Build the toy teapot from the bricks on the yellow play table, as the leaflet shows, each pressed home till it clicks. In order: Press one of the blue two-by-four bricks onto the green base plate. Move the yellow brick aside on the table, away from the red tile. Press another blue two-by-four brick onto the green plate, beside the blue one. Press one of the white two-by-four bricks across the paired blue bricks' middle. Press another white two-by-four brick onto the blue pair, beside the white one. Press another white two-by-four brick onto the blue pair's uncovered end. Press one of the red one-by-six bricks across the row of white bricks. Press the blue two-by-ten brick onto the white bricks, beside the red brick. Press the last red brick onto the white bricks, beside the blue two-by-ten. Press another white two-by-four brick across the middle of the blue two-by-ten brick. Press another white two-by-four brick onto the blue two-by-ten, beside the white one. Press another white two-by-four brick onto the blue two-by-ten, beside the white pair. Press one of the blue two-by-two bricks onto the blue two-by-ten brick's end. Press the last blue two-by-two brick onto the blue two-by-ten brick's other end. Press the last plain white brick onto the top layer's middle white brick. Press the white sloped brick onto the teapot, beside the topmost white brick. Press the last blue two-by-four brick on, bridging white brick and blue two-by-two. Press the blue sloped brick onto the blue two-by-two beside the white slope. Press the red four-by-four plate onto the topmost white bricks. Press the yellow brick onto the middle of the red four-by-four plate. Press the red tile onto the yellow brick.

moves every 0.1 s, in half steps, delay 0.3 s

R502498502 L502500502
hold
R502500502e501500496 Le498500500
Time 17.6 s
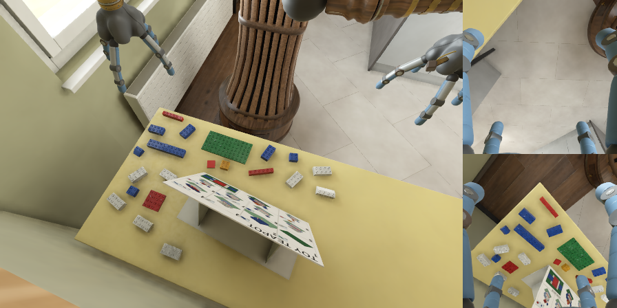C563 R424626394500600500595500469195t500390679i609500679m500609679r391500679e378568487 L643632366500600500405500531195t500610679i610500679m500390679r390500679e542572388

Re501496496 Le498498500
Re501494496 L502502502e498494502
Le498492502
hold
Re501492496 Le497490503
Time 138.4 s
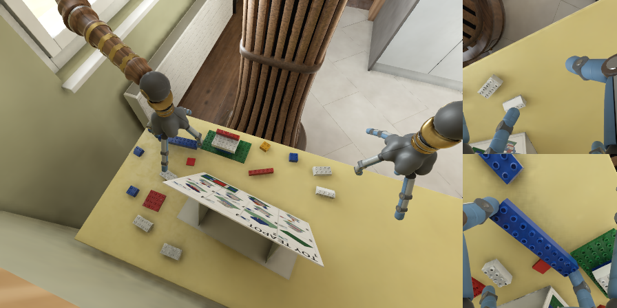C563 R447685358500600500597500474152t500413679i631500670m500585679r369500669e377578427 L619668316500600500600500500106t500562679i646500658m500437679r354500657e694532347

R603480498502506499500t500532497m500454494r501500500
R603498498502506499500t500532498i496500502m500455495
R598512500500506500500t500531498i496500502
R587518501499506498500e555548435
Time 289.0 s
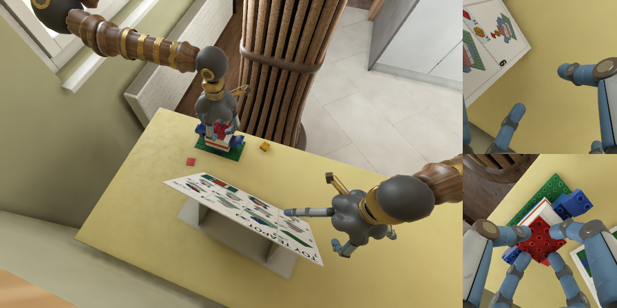C563 R486668359500600500465500406044t500469679i533500679m500533679r467499679e390584394 L574668274500600500523500597076t500548679i645500659m500452678r354500658e666573318

Rt500506499i490500497m501489497r509500498
R501534502
R501518502
R501504502
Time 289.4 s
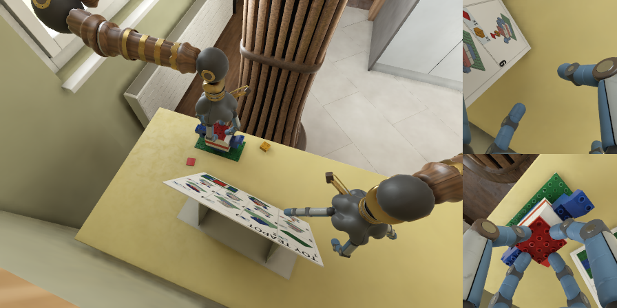C563 R487669359500600500465500406045t500469678i533500678m499533678r467500678e390584394 L574668274500600500523500597076t500548679i645500659m500452678r354500658e666573317

R501502502
hold
hold
hold
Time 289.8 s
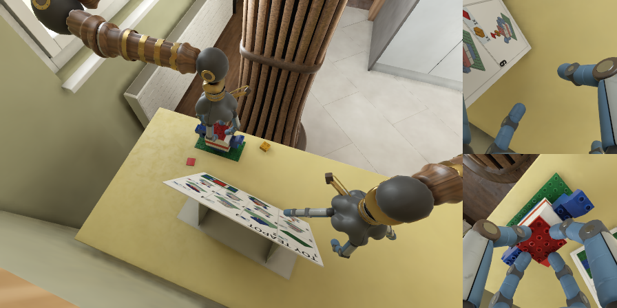C563 R487669359500600500465500406044t500469679i533500679m499533679r467499679e390584393 L574669274500600500523500597076t500548679i645500659m500452678r354500658e666573317

R501502502t500506497r509500496
R501500502t500501498i496500497m501495497r504500497
Rt500491499i506500499m501506499r494500499
Rt500485500i513500499m501513499r487500500
R499496502t500484501i514500500m500515500r486500501
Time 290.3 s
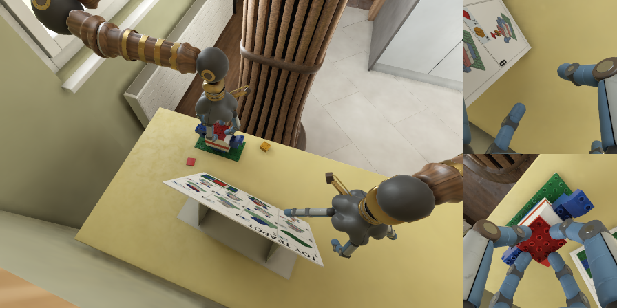C563 R487669359500600500465500406044t500469679i533500679m499533679r467500679e390584393 L574668274500600500523500597076t500548679i645500659m500452678r354500658e666573318

R501494502t500491501i510500501m500510501
R505486503t500497500r496500500
R515476502500502500500
R548476499500508500500e533514455
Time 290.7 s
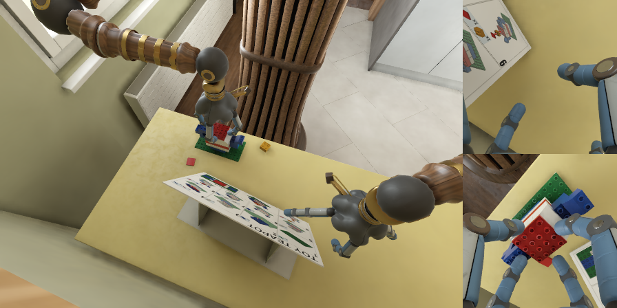C563 R487669359500600500465500406070t500454679i544500678m500545678r456500679e390584394 L574668274500600500523500597076t500548679i645500659m500452678r354500658e666573318

R582482496500512500500e559534430
R598490494501514502500e578550422
R602498494501516502500e587552426
R603510496498516501500e592552435
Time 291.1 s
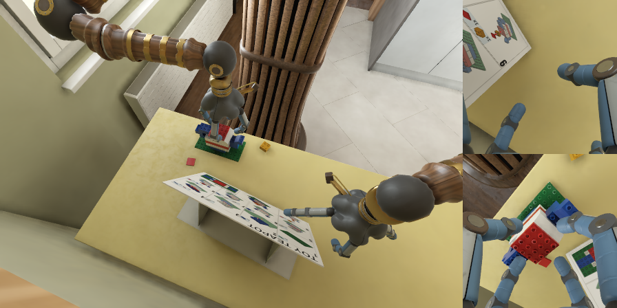C563 R494664359500600500461500408074t500453679i547500679m500547679r454500679e393585389 L574668274500600500523500597076t500548679i645500659m500452678r354500658e666573318

R598522495498516499500e590552450
R586542495499516498500e580552467
R572562497499516498500e569552485
R549576499498516499500e547548504
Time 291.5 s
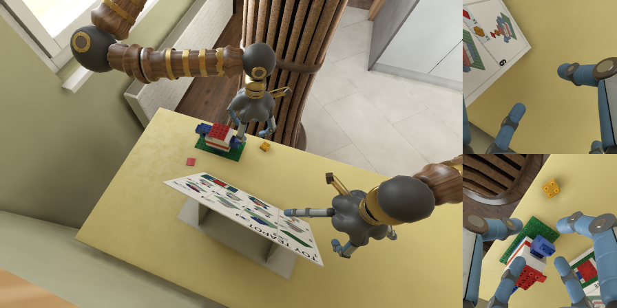C563 R517665357499600500450500413074t500453679i547500679m500547679r454500679e412596372 L574669274500600500523500597076t500548679i645500659m500452678r354500658e666573318

R527580501498514499500e528540517
R511564501498508499500e511528518
R503542503e502516514
R498520501e496506509
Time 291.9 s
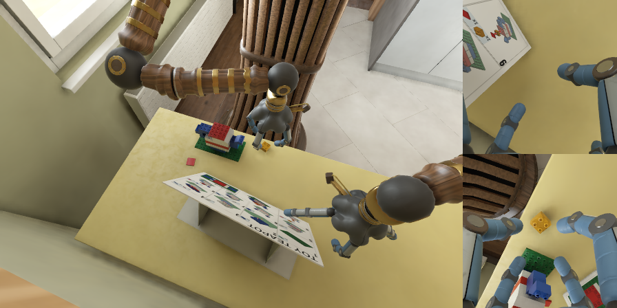C563 R531679356499600501439500420074t500453679i547500679m500547679r454500679e428607368 L574668274500600500523500597076t500548679i645500659m500452678r354500658e666573317

R498506501499502498500e495502505
R499500502
hold
hold
